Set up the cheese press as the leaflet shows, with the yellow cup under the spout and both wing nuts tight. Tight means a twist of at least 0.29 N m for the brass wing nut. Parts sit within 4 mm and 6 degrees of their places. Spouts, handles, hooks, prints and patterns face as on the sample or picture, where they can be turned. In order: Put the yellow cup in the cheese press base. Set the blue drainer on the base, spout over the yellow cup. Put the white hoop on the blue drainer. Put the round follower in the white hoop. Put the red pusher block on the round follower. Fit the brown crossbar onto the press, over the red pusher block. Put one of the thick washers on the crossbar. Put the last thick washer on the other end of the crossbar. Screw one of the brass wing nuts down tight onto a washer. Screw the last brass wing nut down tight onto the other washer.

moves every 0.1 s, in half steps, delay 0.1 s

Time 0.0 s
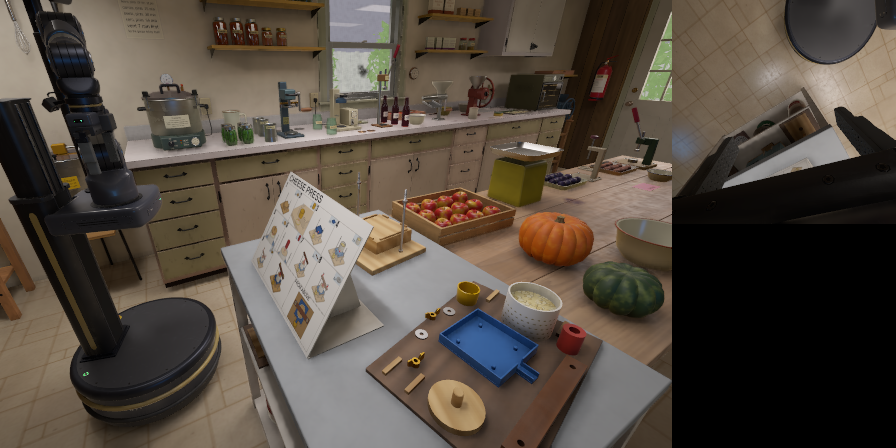C526 R357560447500600500477500597110e308480513

hold
R500494500
R500480500e500482500
R500464500e500464500
R500456500e500456500
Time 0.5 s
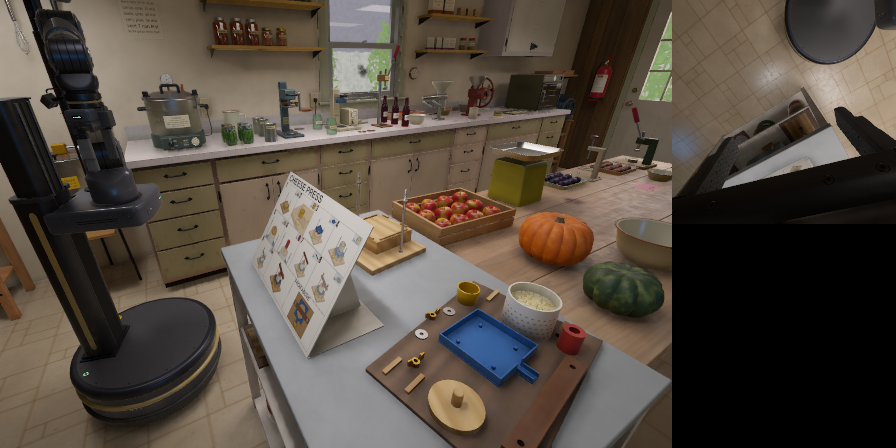C526 R357556446500600500477500597110e308479513

R499460503e500458500
R499468503e500462500
R500484500e502478499
hold
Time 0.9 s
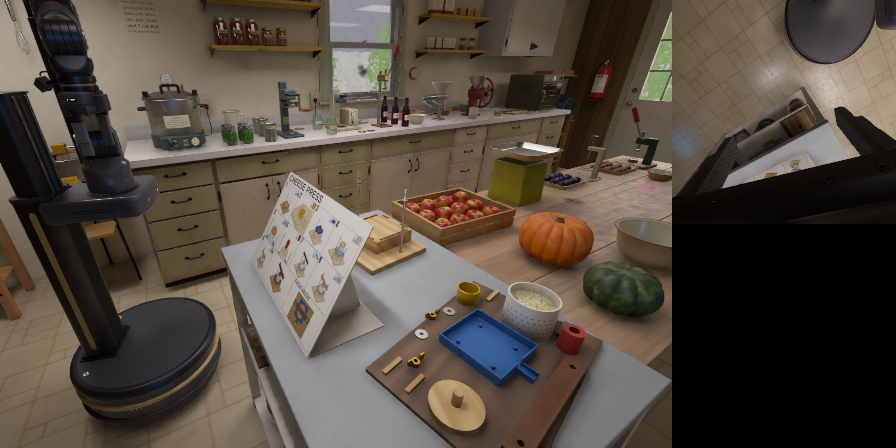C526 R357549447500600500477500597110e308470513

hold
hold
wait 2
B500498501
B500494502
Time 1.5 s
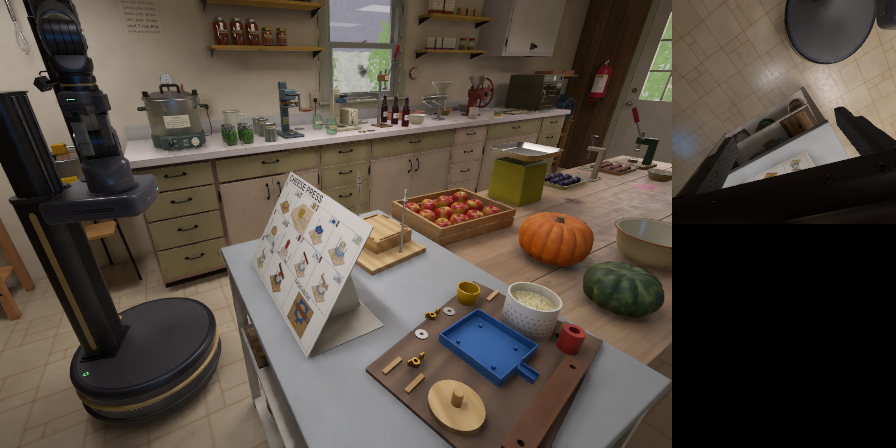C526 R357549446500600500477500597110e308469513

B500489503
B500484505
B501479507
B501475508
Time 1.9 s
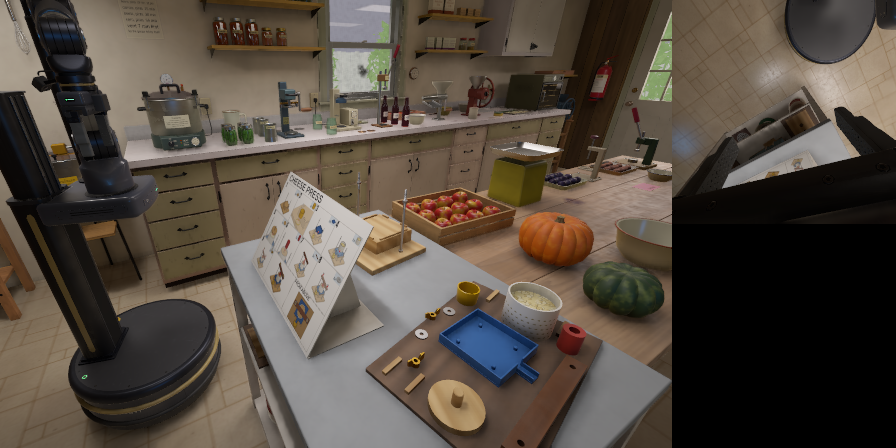C526 R359549443500600500476500597110e310469509

B501470509
R500498500 B500465511
B501462512
B501458513
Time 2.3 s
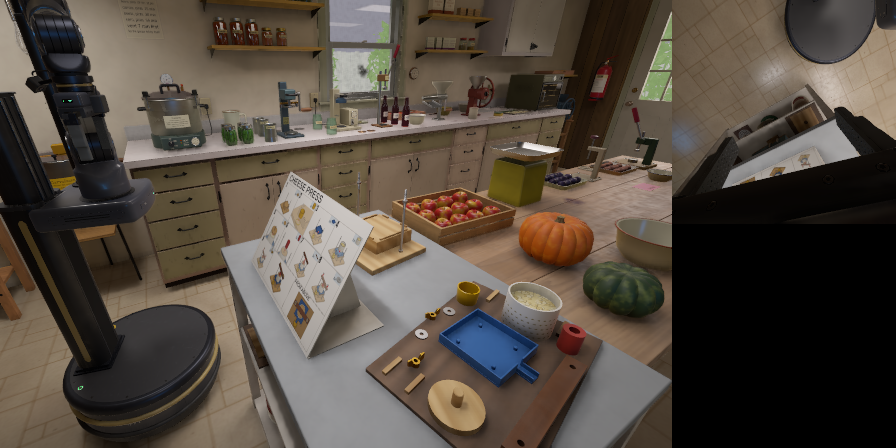C526 R364549433500600500473500596110e313469497

R501500502 B501454515
B501450516
B502447517
B502443518
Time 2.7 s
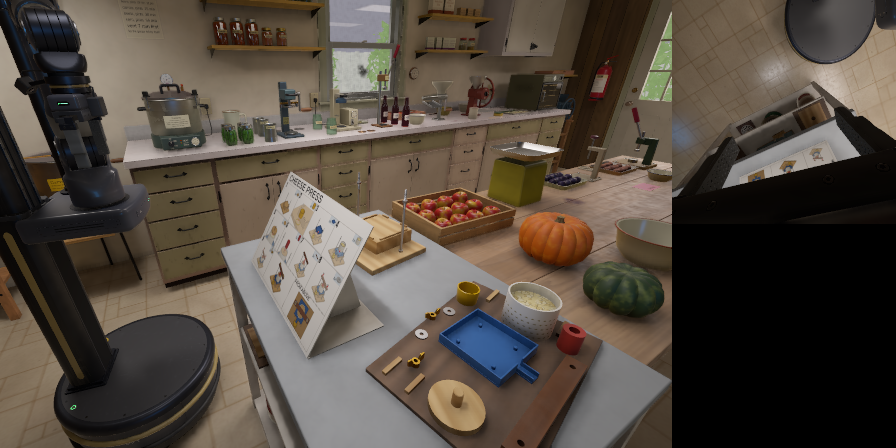C526 R373549418500600500469500595110e320469480

B502441519
B502438520
B502435521
B502433522
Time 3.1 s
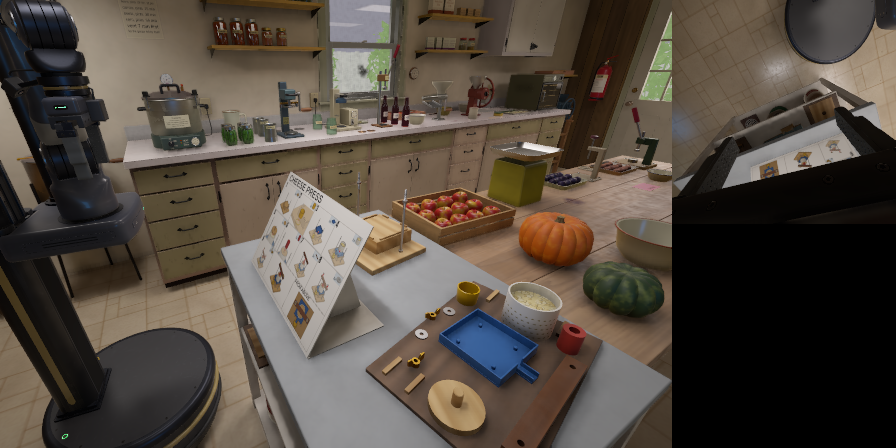C526 R387549398500600500463500593110e329469457

B502431522
B502429522
B503428523
B503427523
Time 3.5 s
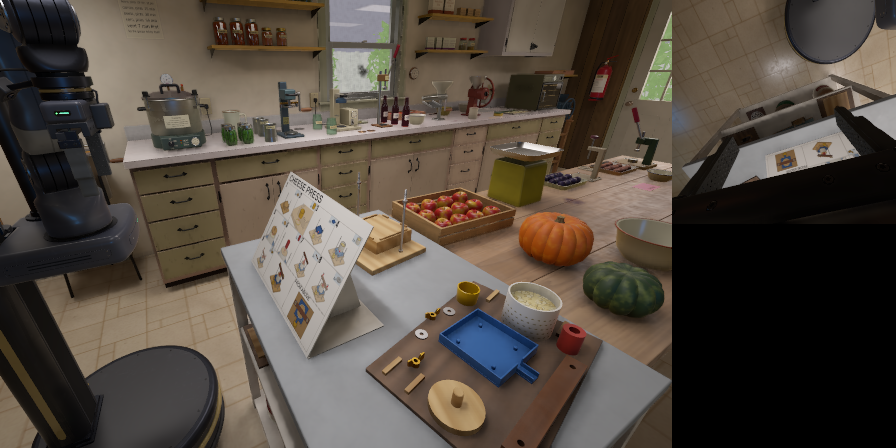C526 R403549376500600500457500590110e342469431

B503425524
B502426524
B502425524
B503426523
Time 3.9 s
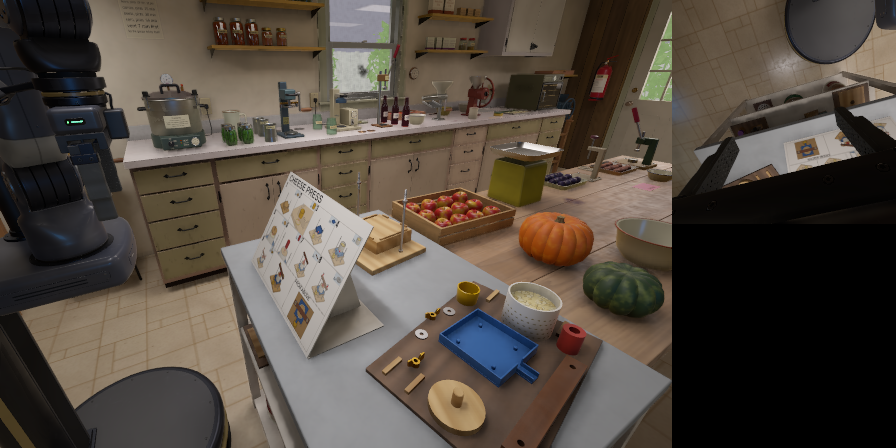C526 R423549354500600500451500587110e358469405

B503425524
B503425524
B502427523
B502430522
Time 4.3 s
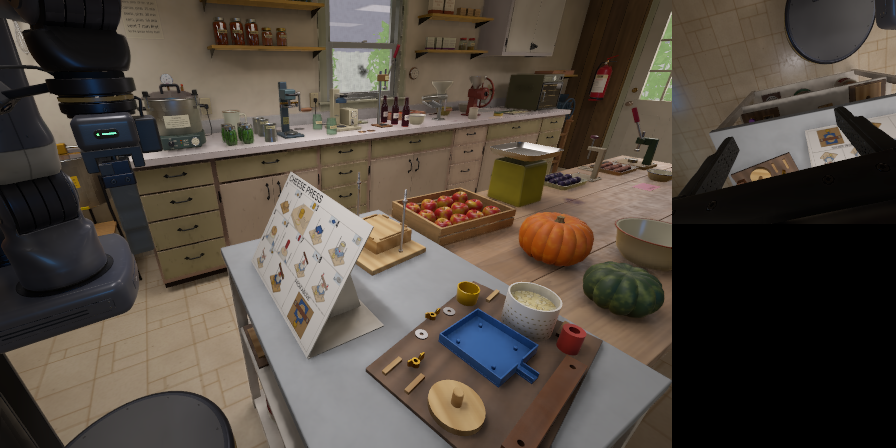C526 R444549334500600500445500583110e375469379

B502432522
B503433522
B502435521
B502438520
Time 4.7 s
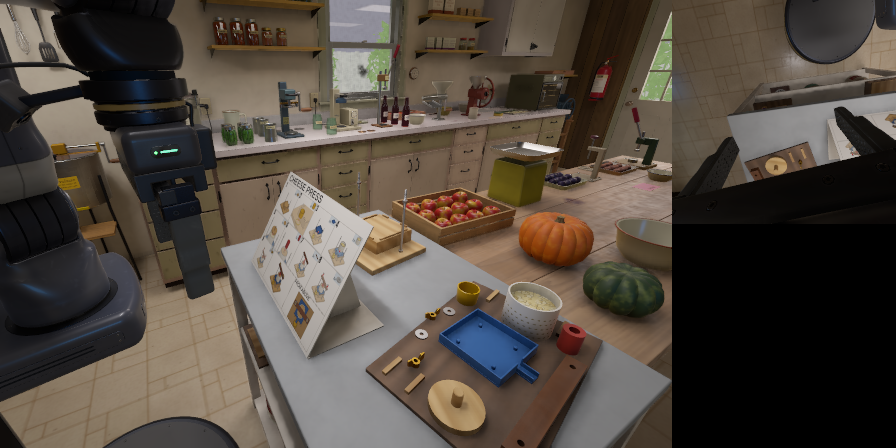C526 R465549316500600500439500579110e393469357

B502440519
B502443518
B501447517
B501450516
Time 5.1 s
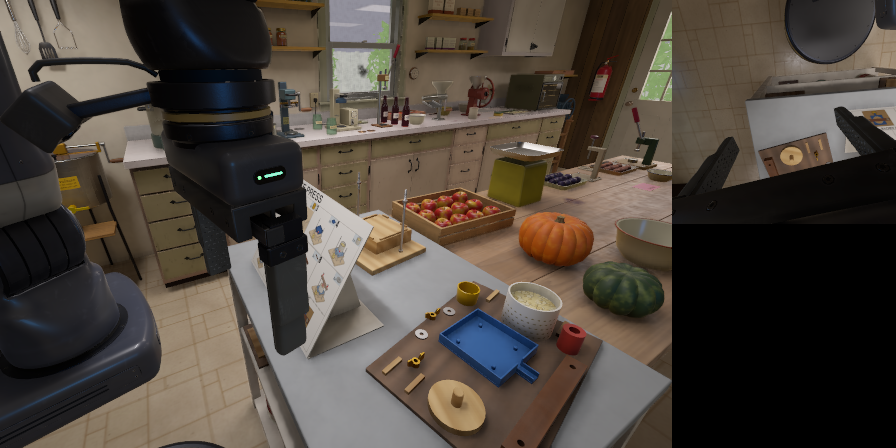C526 R484549301500600500435500576110e410469338

B501454515
B501458513
B501461512
B501465511
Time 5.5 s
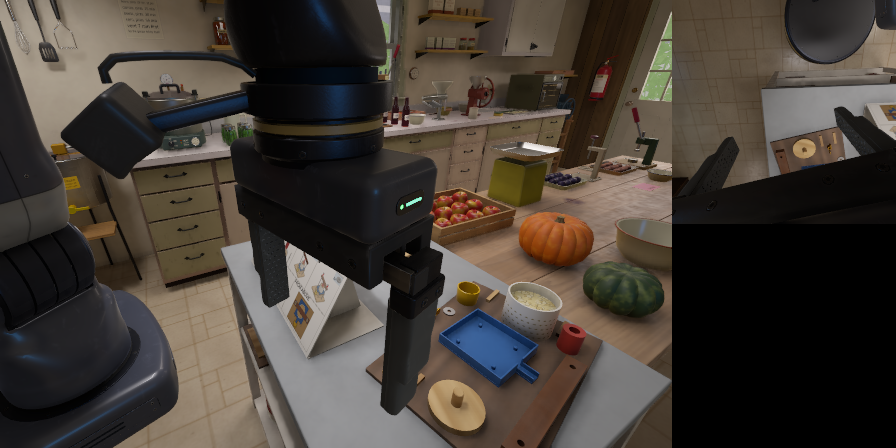C526 R499549291500600500431500573110e424469324

B501470510
B501475508
B500480506
B500484505
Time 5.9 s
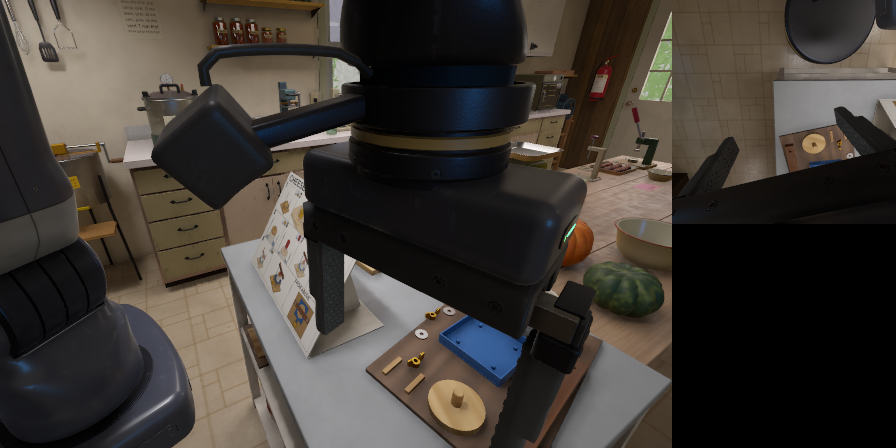C526 R510549285500600500429500571110e433469316

B500489504
B500494502
hold
hold
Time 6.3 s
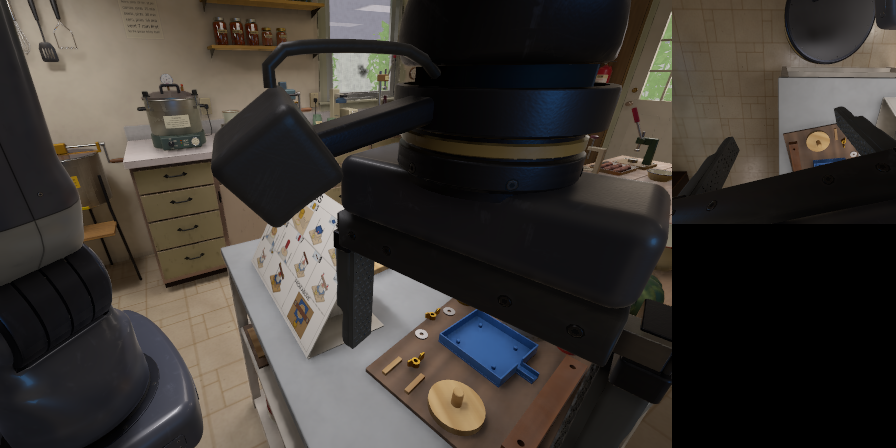C526 R514549282500600500428500570110e437469313

R507508517498510501500
R517520536499522503500
R529532557497536504500
R536540571496546505460
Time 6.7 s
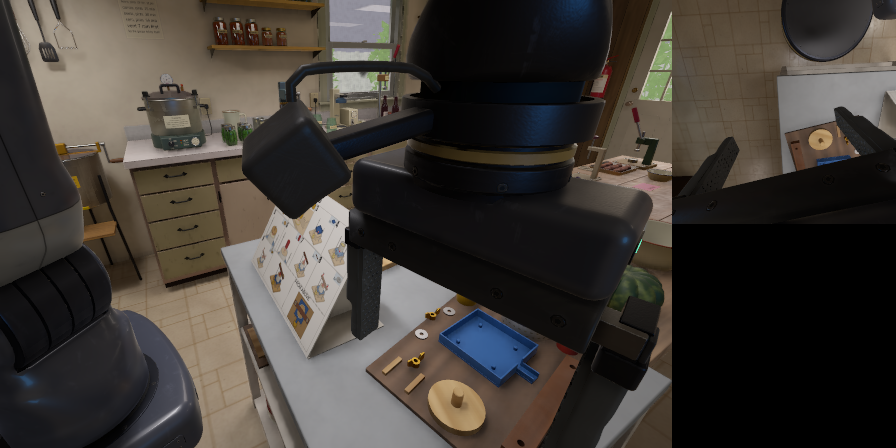C526 R515551286499600499434500575110e439470313

R542546582497552506460
R542546586498554508460
R543548588498556508500
R544548590499558507500
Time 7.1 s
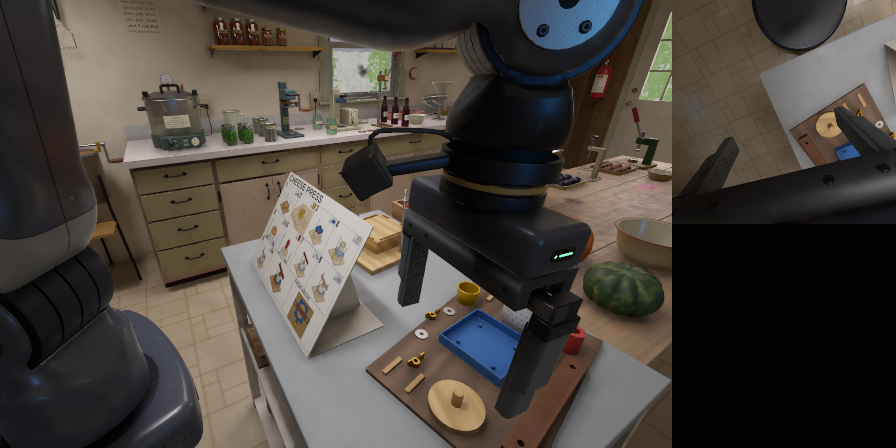C526 R524560303493600497466500594110e449472315

R544548590501556506500
R543548588501556506467
R544548590501556506500
R544546590504556507500
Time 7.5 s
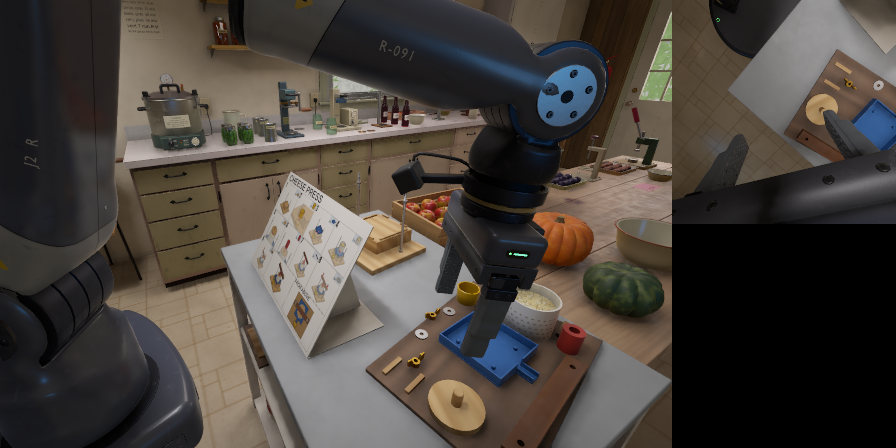C526 R534571323487599500508501600083e463479321

R544546590504556507500
R544548590504556507500
R545548592505558504500
R545548592506558503500
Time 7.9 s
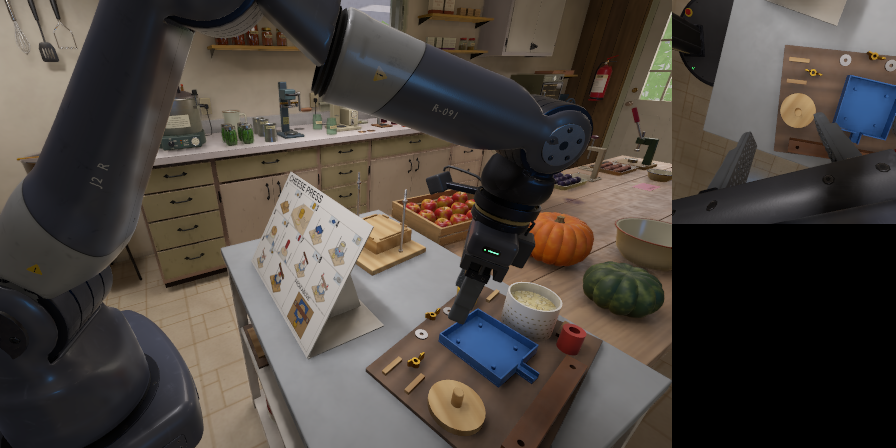C526 R543582343483598508548501588068e477488327

R547546591507556505500
R547546591507556505500
R549546590508556502500
R550546591508558502500
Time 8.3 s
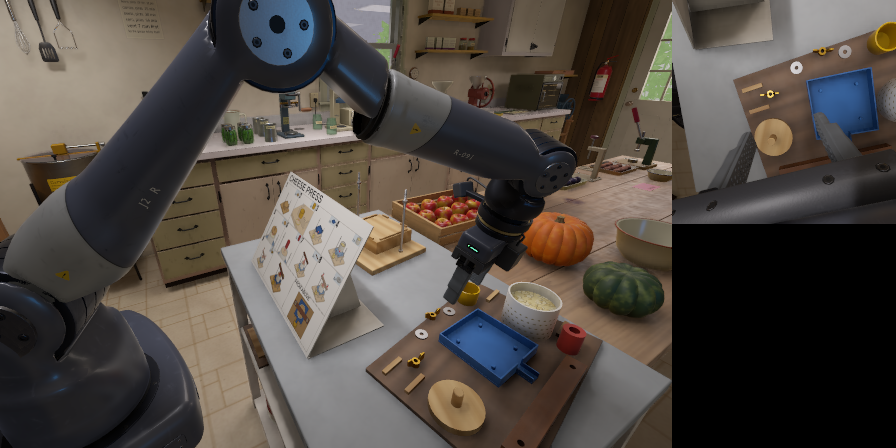C526 R553593363485597519580501560068e487500335

R550546591508556502500
R550546591509556500500
R550546587509556500500
R551546589509558500500
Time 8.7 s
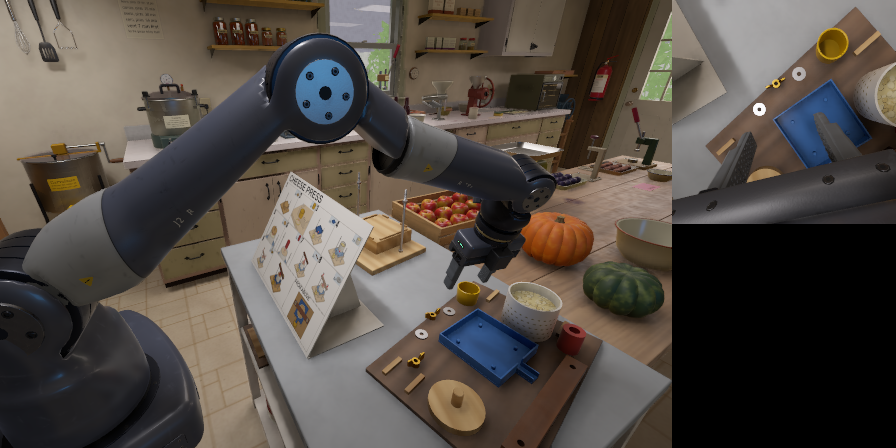C526 R564603383493596529598501522068e494512343

R553546589508558498500
R553542585509556495500
R550542580509554495500
R545540571507548496500
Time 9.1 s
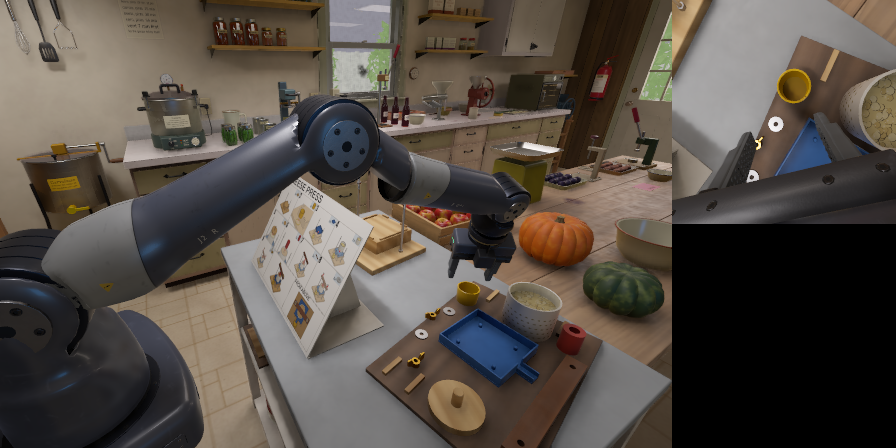C526 R575614403507594534598500479068e498527352

R531536549505532497500
R517530523503518496500
R507516505
hold
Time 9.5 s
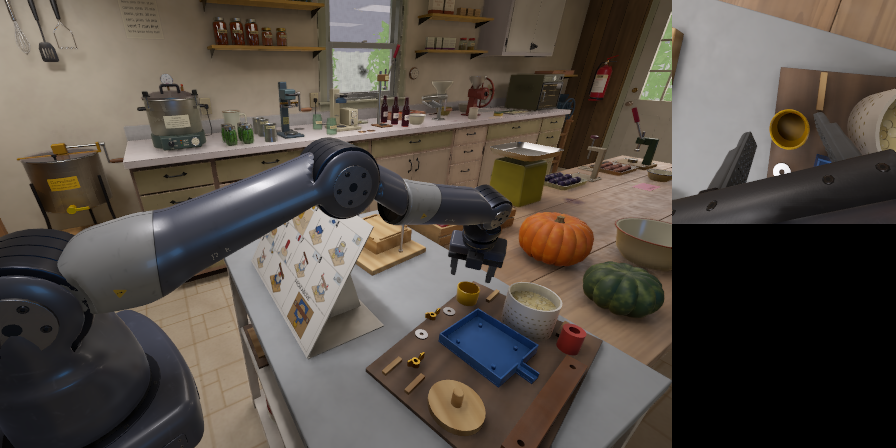C526 R581623414517592534590500455068e499540359

hold
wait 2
R499496498
R498496496
hold
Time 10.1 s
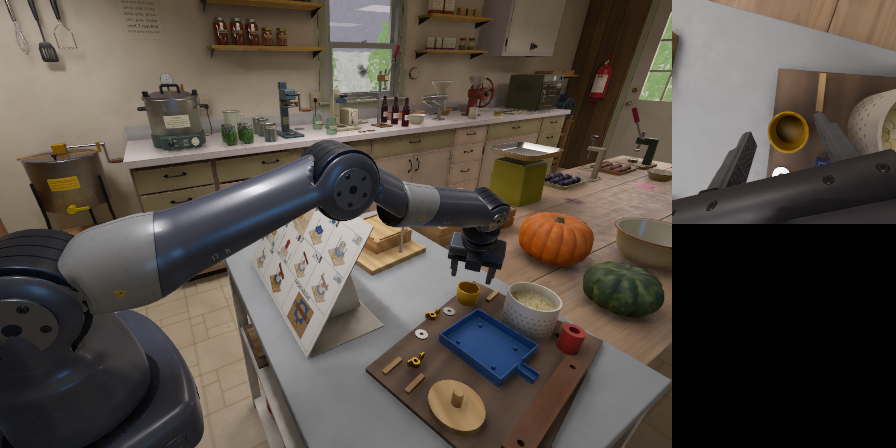C526 R582623415518592534589499455068e499540359

hold
hold
R500512500
R501528502
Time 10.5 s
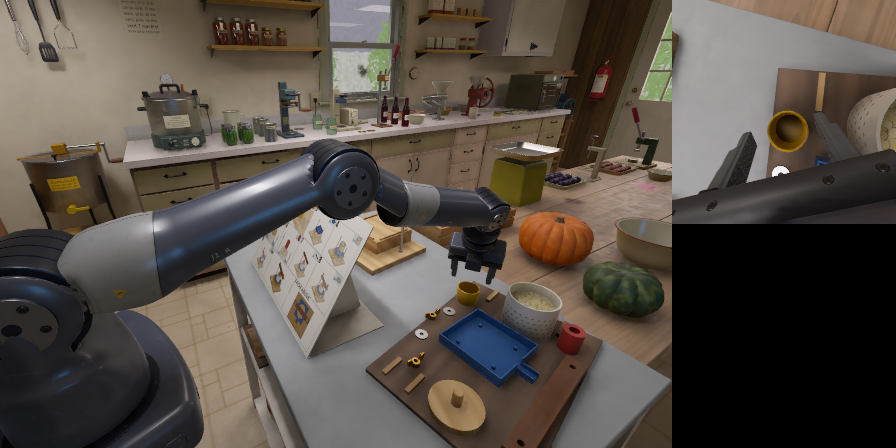C526 R582623414518592534589499455068e499540359

R500542500
R500544500
R497538499
R497524499500500500481
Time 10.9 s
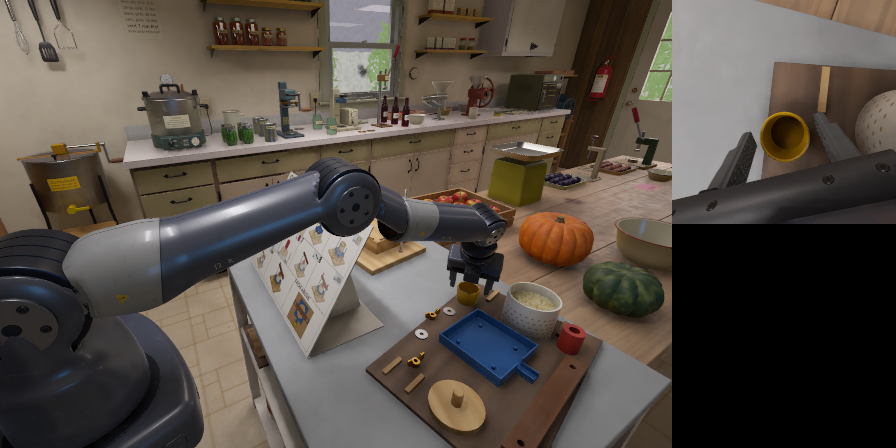C526 R582633415518592534589499455068e500547359

R499510498
R499502498
hold
R497496499
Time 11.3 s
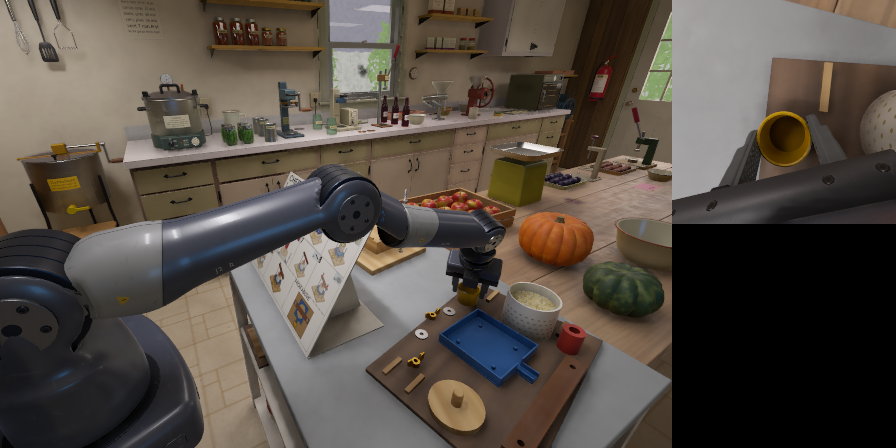C526 R582635415518592534589499455052e500549359

R496480497500498500500
R494460497501492502500
R482444492497472504500
R468442488494454506500
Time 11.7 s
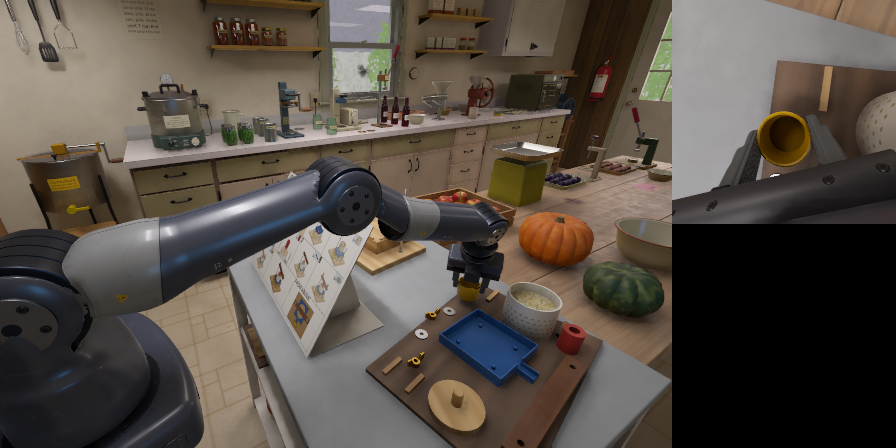C526 R581629414515592535591500459052e500546359

R462444484491442505500
R460454481489436506500
R461460478489436504500
R461460478489436504500
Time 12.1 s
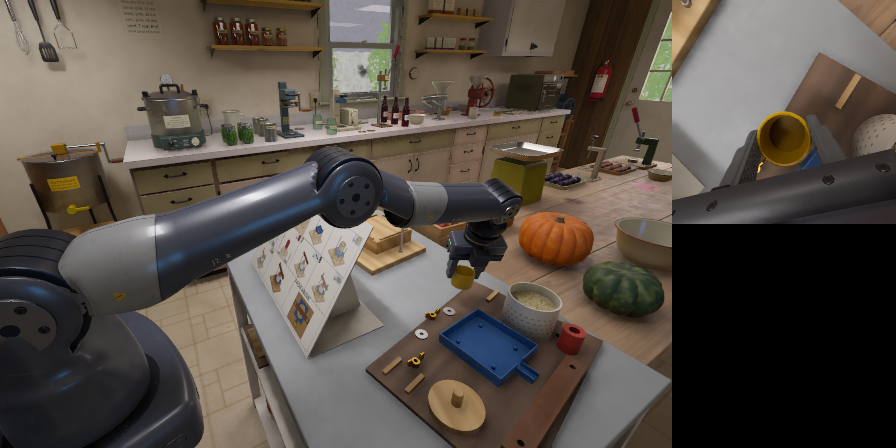C526 R573619411497595531600503503052e500543357

R461460478488436502500
R461460478487436500500
R463458477487436498500
R463460479487436498500
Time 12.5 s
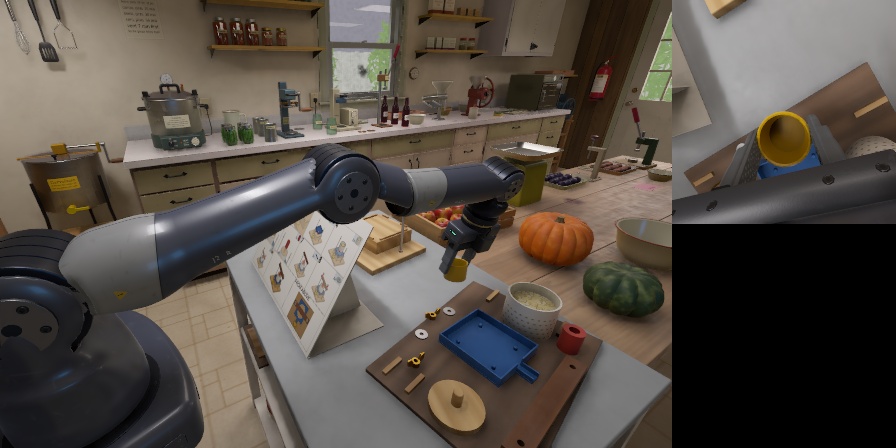C526 R565610406484597517587506549052e500542359

R464462476487438498500
R467460477488438495500
R468458479492436493500
R470460482493436495500
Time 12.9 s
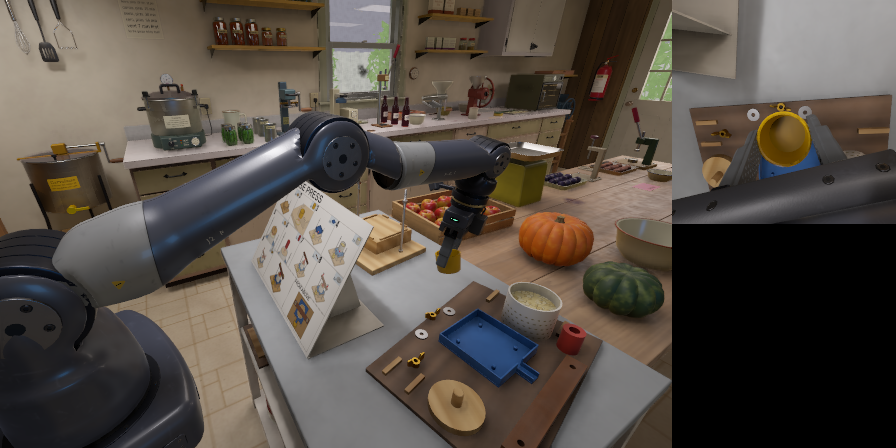C526 R558602401484599500555509583052e496531361

R474460482495438496500
R476460486495438496500
R479458486498438496500
R480458488500436500500
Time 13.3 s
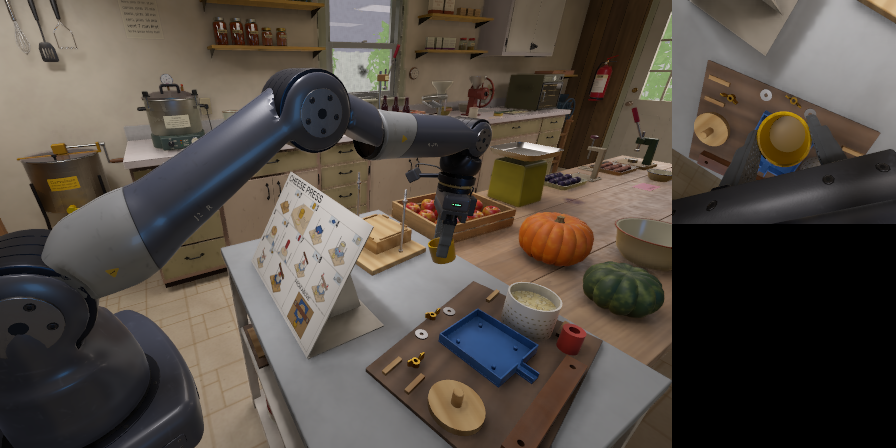C526 R553593398490599490511511599052e489518361

R482458492501436502500
R485460492499438503500
R485460494500438504500
R488458495499438507500
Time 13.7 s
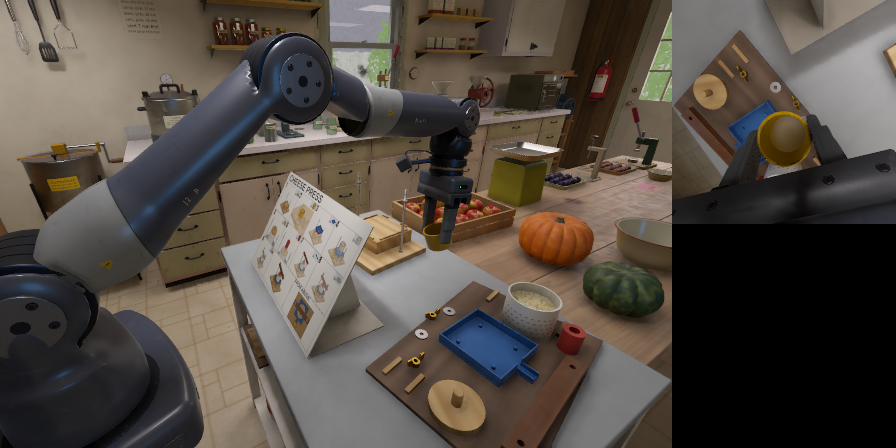C526 R550585397494599486465511593052e484509360

R489458497498438508500
R489458497496438509500
R492458498496438509500
R495458498494438510500
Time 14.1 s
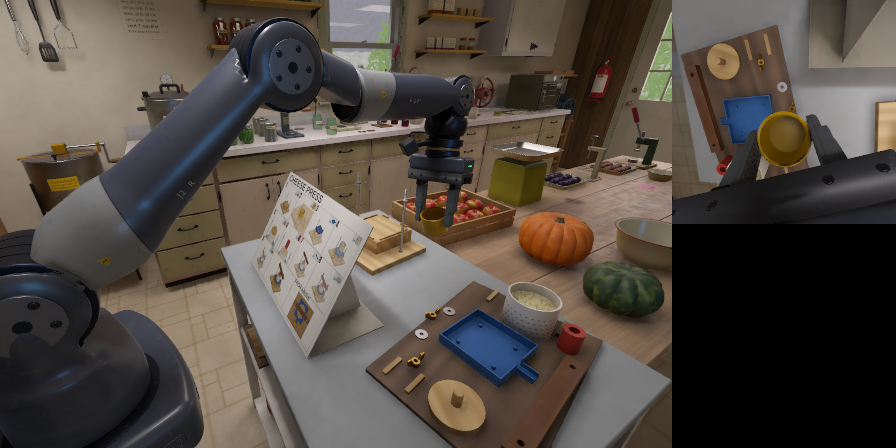C526 R548576396495598481426509566052e481505360

R497460499491438512500
R500460500487438514500
R501458502484438513500
R503460501482440510500
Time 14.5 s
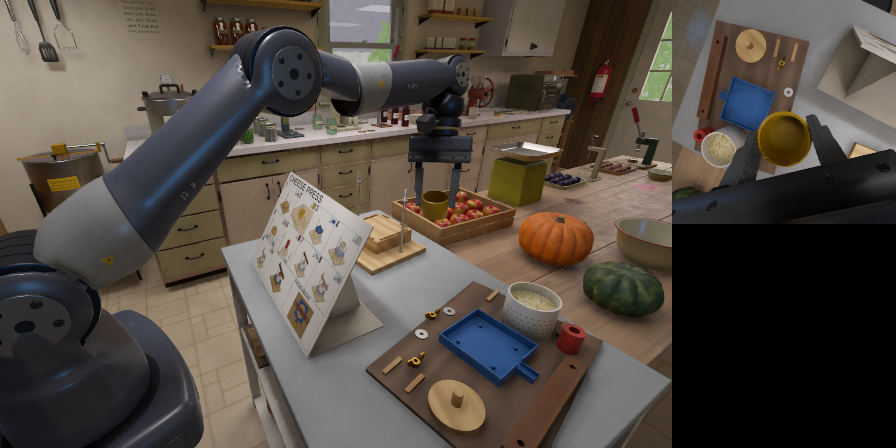C526 R548567397497596472403504525052e480507363

R504464500483448507500
R503472501487460505500
R503484501492476502500
hold
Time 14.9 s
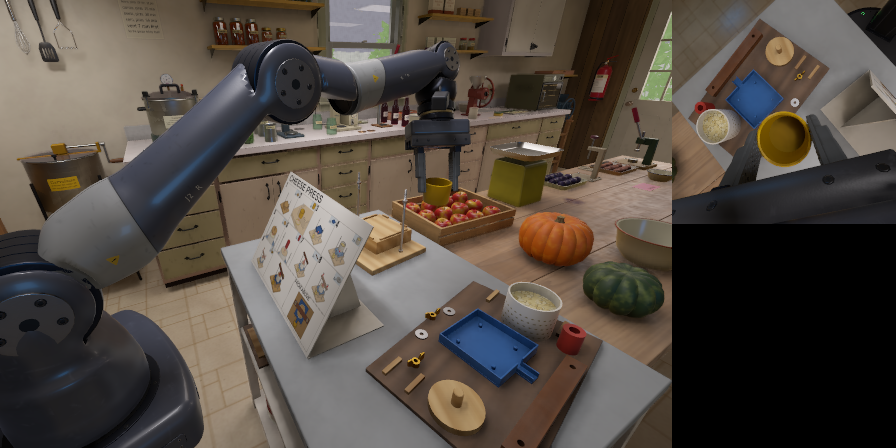C526 R549560397504592461401500490052e480510367

hold
hold
B500501499
B500505497
B499511495
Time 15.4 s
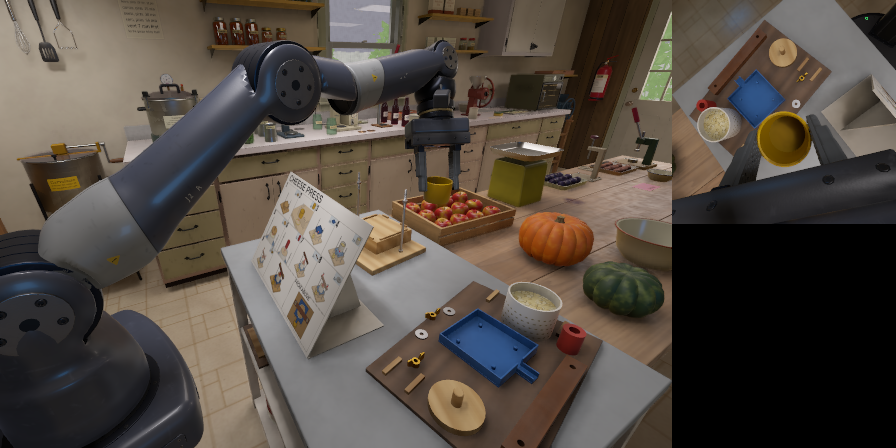C526 R549560397505592461401500488052e480510367

B499517492
B499523488
R497498499 B499529485
B499534483
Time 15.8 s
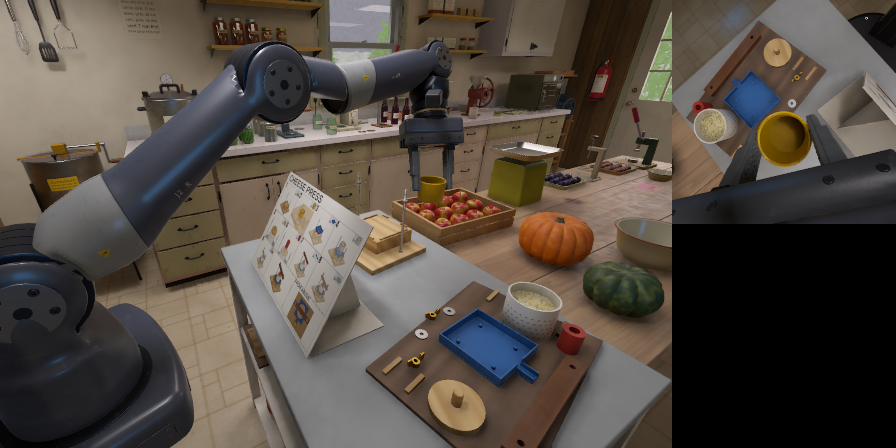C526 R545560398503592461400500491052e476510370

B499540480
B498544478
B498549476
B499552474
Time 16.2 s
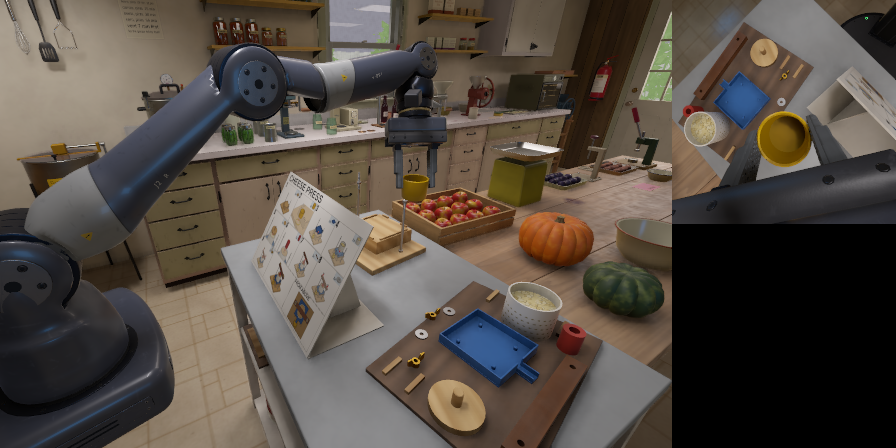C526 R537560402501592460400500498052e467510378

B499558470
B498561469
B498564468
B499566466
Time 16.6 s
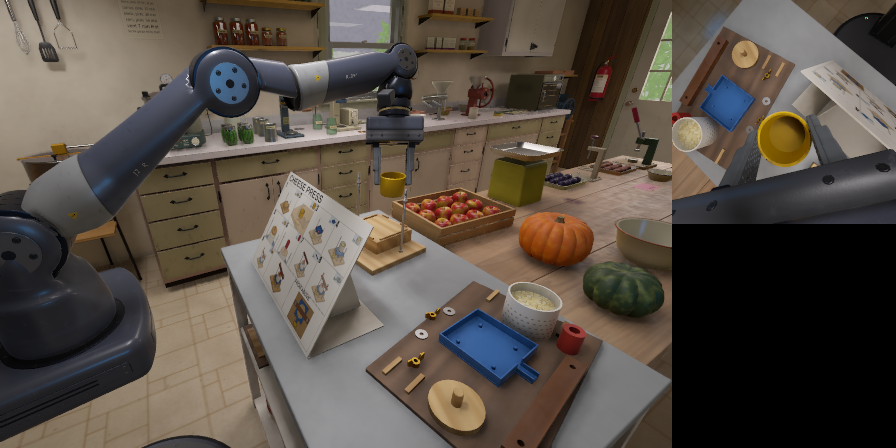C526 R527560408498592461400500507052e455510389

B499570464
B498571464
B498572464
B499572464
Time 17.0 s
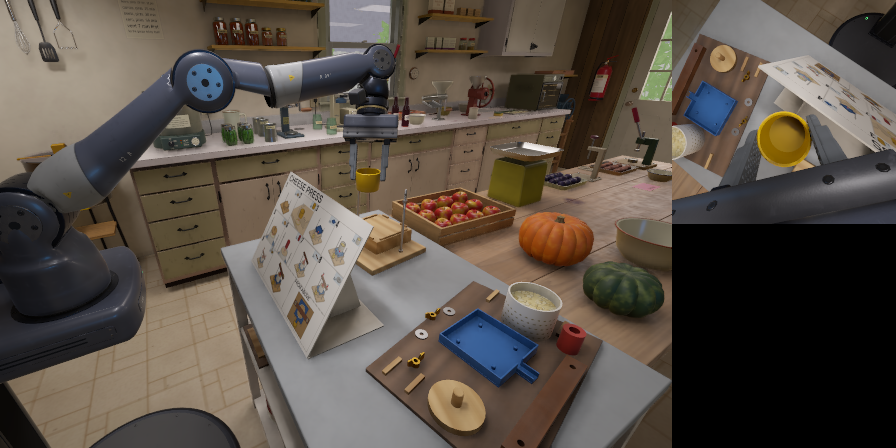C526 R515560416493592461402500517052e442510405

B499574463
B499574462
B499573463
B498572464
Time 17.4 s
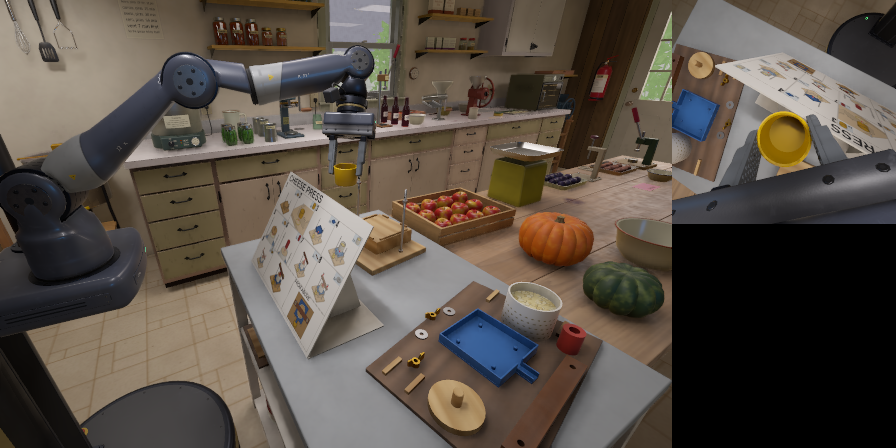C526 R504560426489592462404500528052e430510423

B498570465
B499568465
B499566466
B498563468
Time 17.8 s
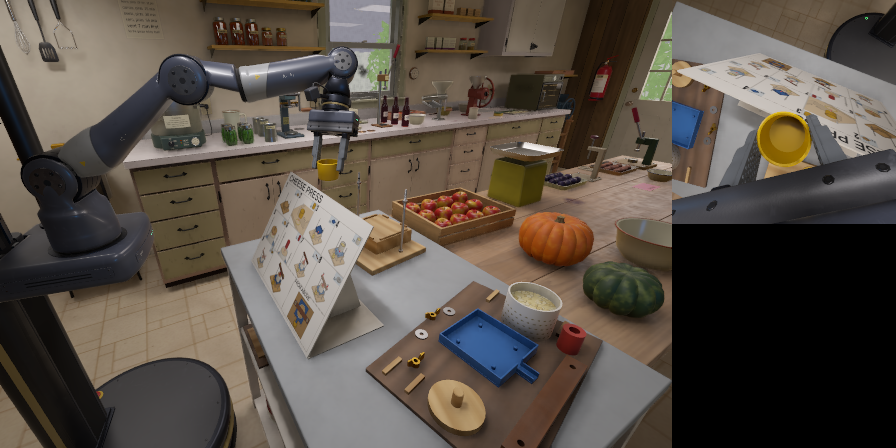C526 R494560436485592463408500539052e420510442

B498560470
B499557472
B499552474
B498547476
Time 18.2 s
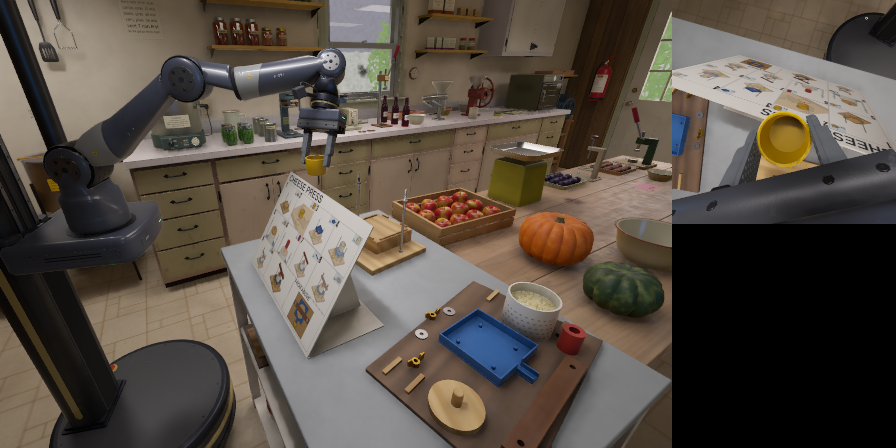C526 R486560446482592465412500547052e413510459

B498543478
B499538480
B499533483
B499528486
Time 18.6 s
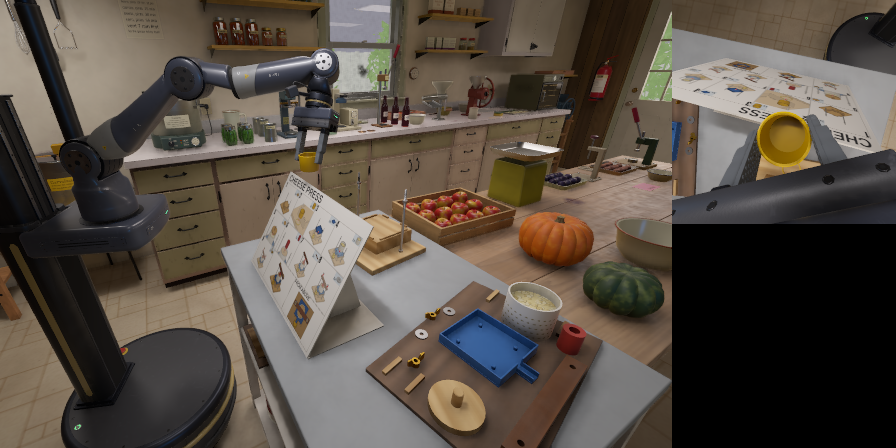C526 R482560453480592466415500552052e409510471

B499522489
B499516492
B499510495
B500505497
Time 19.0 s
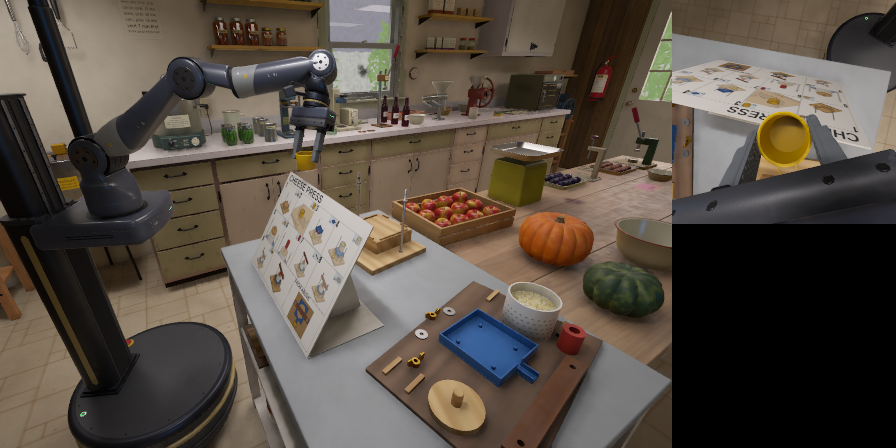C526 R480560456478592467416500555052e408510478

B502506496
B504516492
B507529485
B511541478
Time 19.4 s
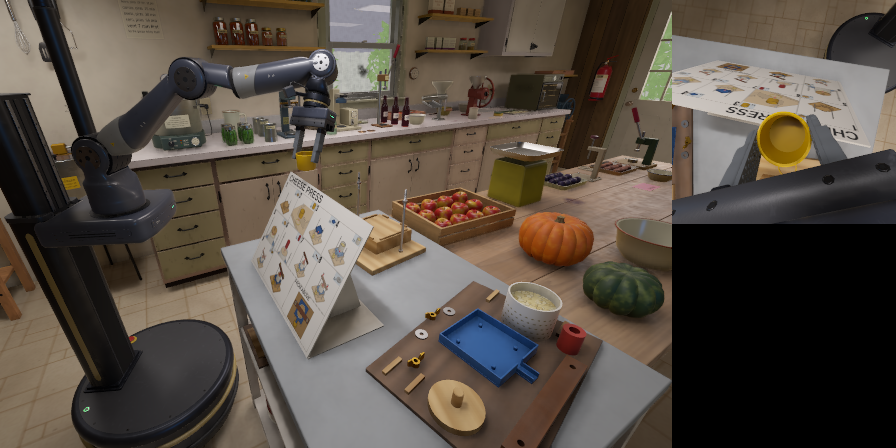C526 R480560457478592468418500557052e408510480

B514550473
B515556469
B516559467
B517560467
